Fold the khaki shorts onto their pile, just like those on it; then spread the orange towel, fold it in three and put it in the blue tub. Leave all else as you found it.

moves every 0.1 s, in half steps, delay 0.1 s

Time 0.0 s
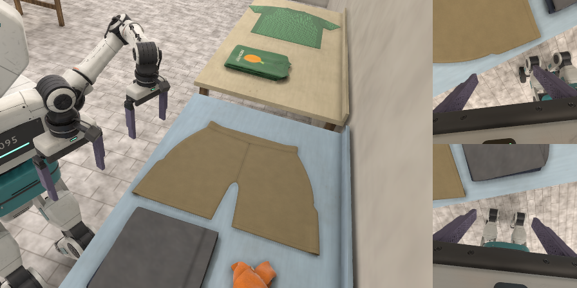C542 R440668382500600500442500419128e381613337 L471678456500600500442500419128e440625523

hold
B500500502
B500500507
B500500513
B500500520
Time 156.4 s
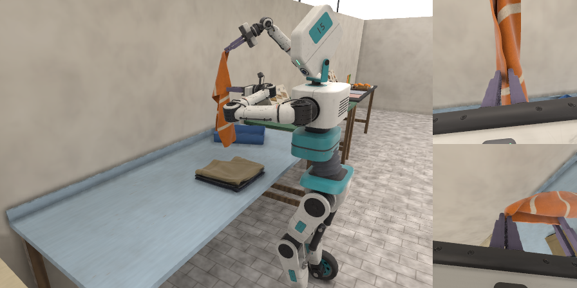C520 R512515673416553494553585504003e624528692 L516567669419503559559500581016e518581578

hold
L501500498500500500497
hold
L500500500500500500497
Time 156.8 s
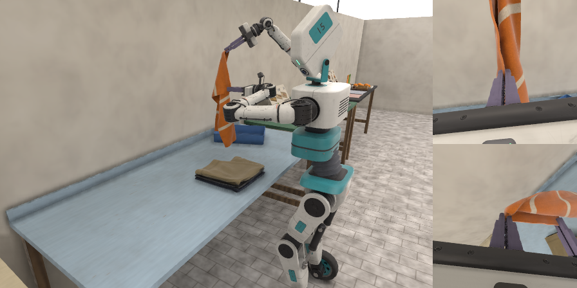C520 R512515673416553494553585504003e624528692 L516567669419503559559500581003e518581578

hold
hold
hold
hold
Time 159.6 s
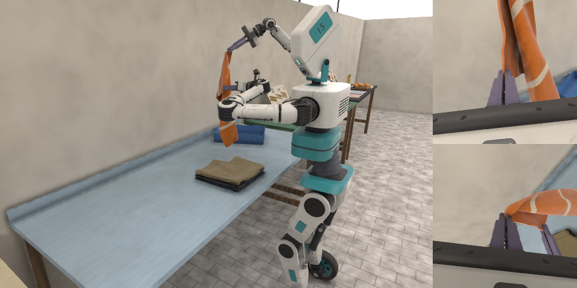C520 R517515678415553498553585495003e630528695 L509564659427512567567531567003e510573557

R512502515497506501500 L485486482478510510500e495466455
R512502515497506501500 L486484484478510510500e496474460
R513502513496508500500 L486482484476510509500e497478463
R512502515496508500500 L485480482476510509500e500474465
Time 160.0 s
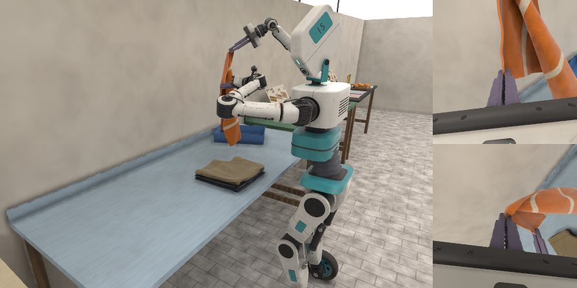C520 R520516681415553501552585491003e633528697 L506561655431519570569547555003e510567548

R511502513497506501500 L485476482478510510500e502472466
R513504513497506501500 L486474484478510510500e503472469
R513506513496506500500 L488474485478510510500
R513506513497506501500 L488472485478510510500
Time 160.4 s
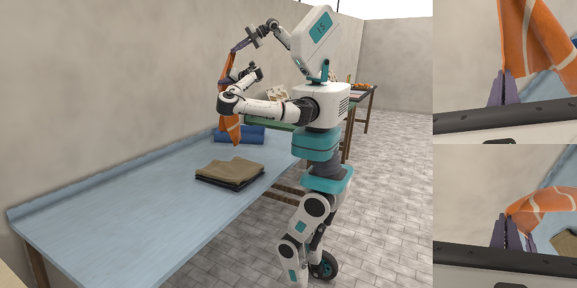C520 R522517684415553504552584486003e636529698 L502555652435526572569560540003e510561541

R513506513497506501500 L489470487478510510500
R513506513497508501500 L490470489478510510500
R512506512496508500500 L492470490478510510500
R512506512496506500500 L493470493478510510500
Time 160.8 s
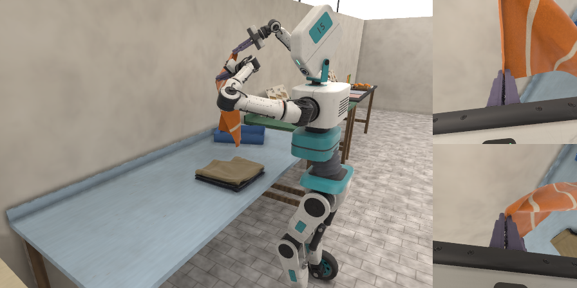C520 R525518687415553507550584480003e638530700 L500548649440534572566572521003e512555539

R512506512497506501500 L494470494478510510500
R510508511497506501500 L496470495478510510500
R510508511497506501500 L496470495478510510500
R510508511496508500500 L496468495478510510500
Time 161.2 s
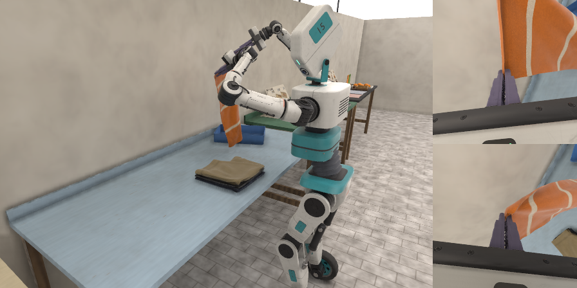C520 R527520689415552509549584477003e641531702 L499542648442541570563578506003e513549540

R511508509496508500500 L496466495478510513500
R511510509497506501500 L498466496478510513500
R510510511497506501500 L498466496478508510500
R508510510497506498500 L498464496478508510500
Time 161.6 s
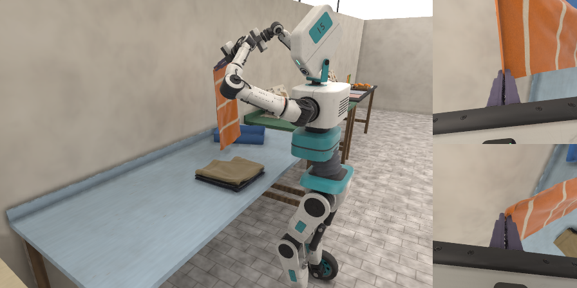C520 R530522691416552511548583471003e643532703 L499534647444550567555582485003e516543544

R509510508497508498500 L498464496478510510500
R509510508497508501500 L498464496479510511500
R509508508497506501500 L498470496483508508500
R506506509498504499500 L498478496487504506500
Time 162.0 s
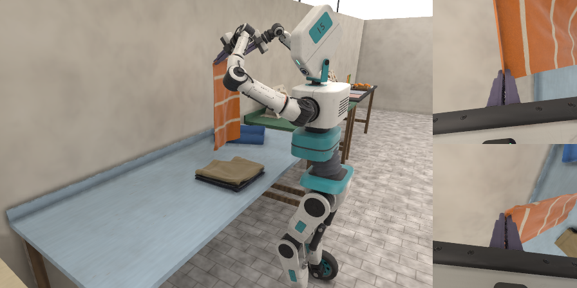C520 R531524692416553513546582468003e645533704 L499527647446555563549582470003e520536549

R503504507 L496488495e509484501
L494496494498498503500
hold
hold
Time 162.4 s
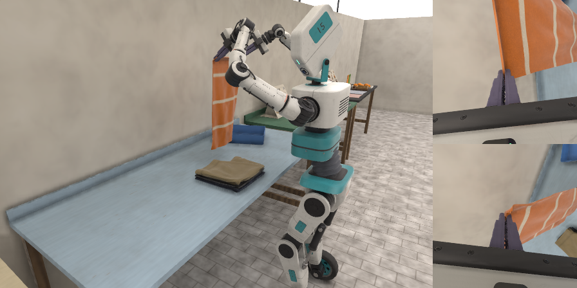C520 R531524692416553513547582467003e645533704 L499525647446557562546582466003e521534549

L495500497500498500500
hold
hold
hold
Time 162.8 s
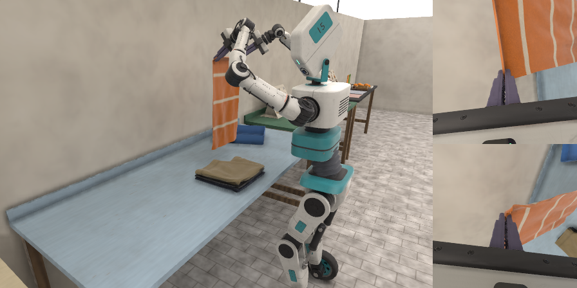C520 R531524692416553513547582467003e645533704 L499524647446557562546582466003e521534549

hold
hold
hold
hold
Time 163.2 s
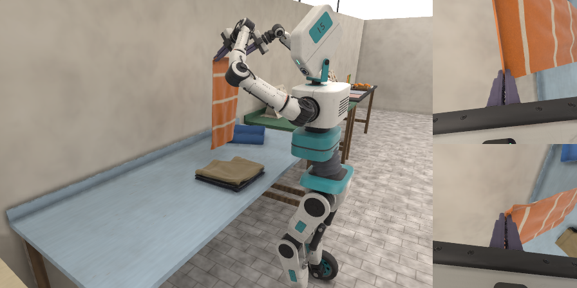C520 R531524692416553513547582467003e645533704 L499525647446557562546582466003e521534549

hold
hold
hold
hold
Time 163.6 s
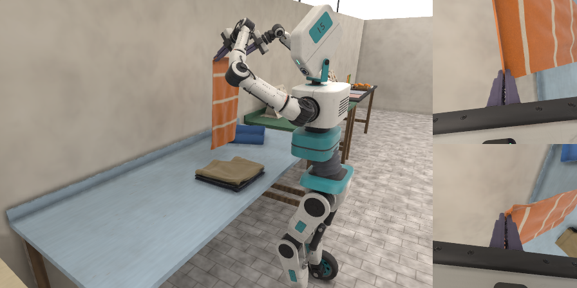C520 R531524692416553513547582467003e645533704 L499525647446557562546582466003e521534549

hold
hold
hold
hold
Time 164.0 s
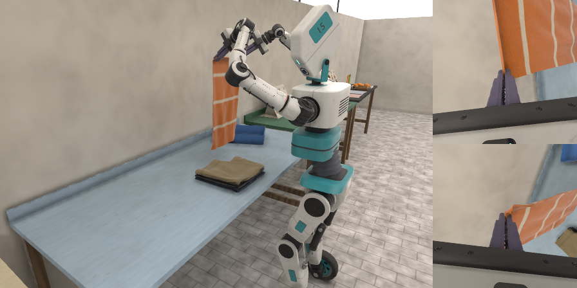C520 R531524692416553513547582467003e645533704 L499525647446557562546582466003e521534549

hold
hold
hold
hold
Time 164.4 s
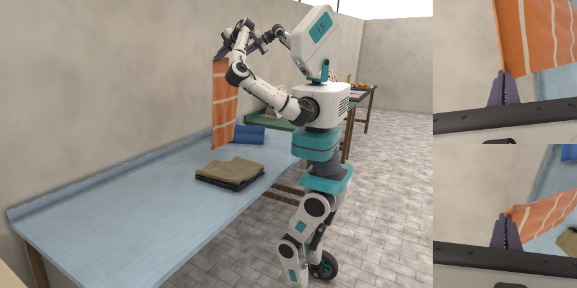C520 R531524692416553513547582467003e645533704 L499525647446557562546582466003e521534549

hold
hold
hold
hold
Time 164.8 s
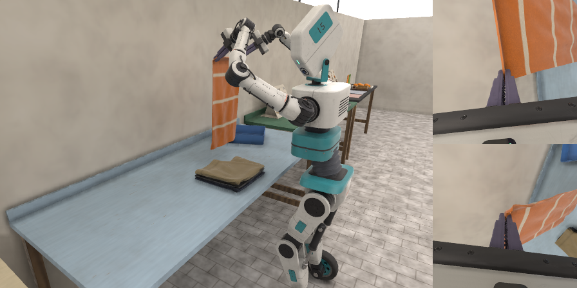C520 R531524692416553513547582467003e645533704 L499525647446557562546582466003e521534549

hold
hold
hold
hold
R501494503503504502500 L498494499502498504500
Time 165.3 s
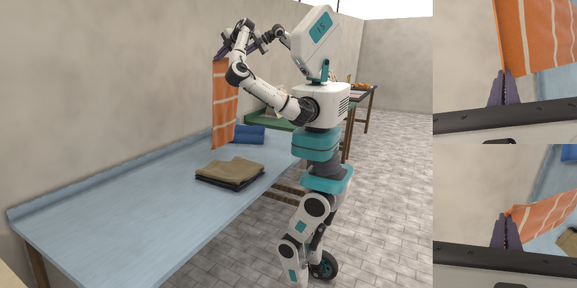C520 R531524692416553513547582467003e645533704 L499525647446557562546582466003e521534549

R500488500506504506500 L500488500505498508500
R498482499506502509500 L500482500506498509500
R499482497506500509500 L502482501508498510500
R501488498506500506500 L499488502
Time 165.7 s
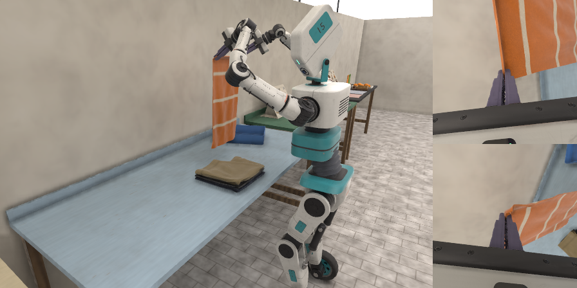C520 R531521692414548516542586470003e646532704 L499521647442551564542586470003e521534548

L500496500502500504500
L500500500
hold
hold
